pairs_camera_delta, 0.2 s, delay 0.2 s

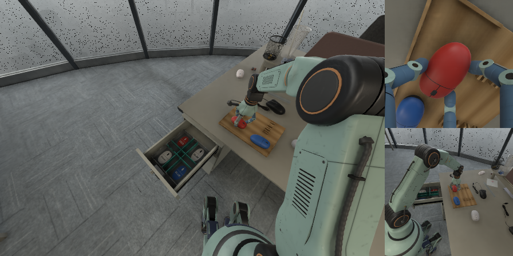R 271 -41 726, -1 55 84, 71 -59 39, 56, tips 0 -39 147, 29 20 146, -28 18 145. Base. Head 9 57. Camera 845, 0 -55 -84

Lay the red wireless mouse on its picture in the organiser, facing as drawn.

position x=-38 y=-26 z=-39 rotation rx=-0.3 ry=-4.9 rz=-7.5 grip=-15 thumb thumb_x=+0 thumb_y=+14 thumb_z=-4 index index_x=-9 index_y=-14 index_z=-4 middle middle_x=+6 middle_y=-10 middle_z=-3
